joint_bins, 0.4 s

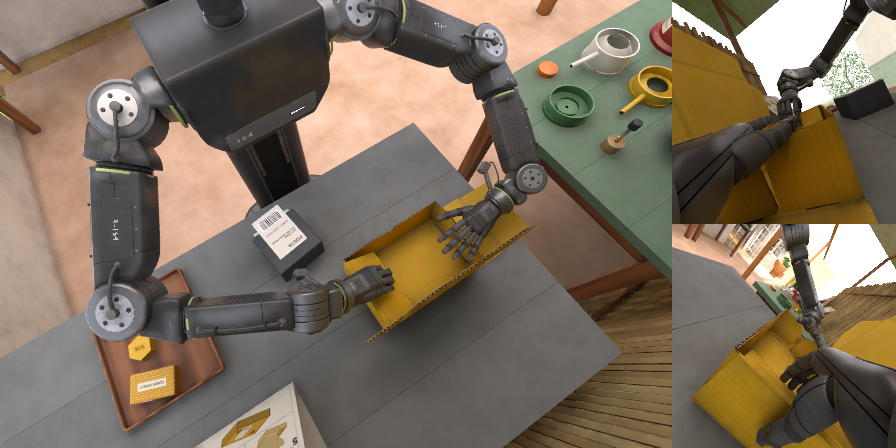R joints 62 36 -82 100 92 -42 -43, 457 9 58, 8 21 -98, -3 98 20, 52, tips 13 9 106, 18 74 106, 3 74 105, -10 72 102, -23 74 92. L joints 37 59 -60 76 151 -67 -89, 449 234 35, -14 -63 -77, -32 76 -56, 40, tips 57 -74 72, 29 -122 79, 5 -131 83, -19 -123 80, -42 -107 64. Torso joints 708. Base. Camera 577 -101 800, -35 16 -92, 53 85 -6

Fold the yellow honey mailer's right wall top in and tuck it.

136 124 114 135 87 122 160 165 128 128 128 128 127 128 128 127 128 128 125 128 128 125 128 128 128 128 128 128 128 128 140 128 128 128 128 128 128 128 128 128 128 128 128 128 128 128 128 128 128 128
